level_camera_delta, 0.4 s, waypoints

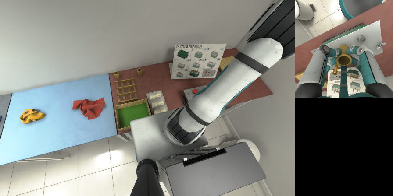R 462 741 400, 0 100 0, -44 0 90, 35, tips 0 -24 146, 24 -8 146, 15 21 146, -15 21 147, -24 -8 146. Base. Camera 936, 0 90 43, 100 0 0

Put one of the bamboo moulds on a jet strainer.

R500518500500500500485t500512494i482507491m491485491r510484490l517508491 B500500500
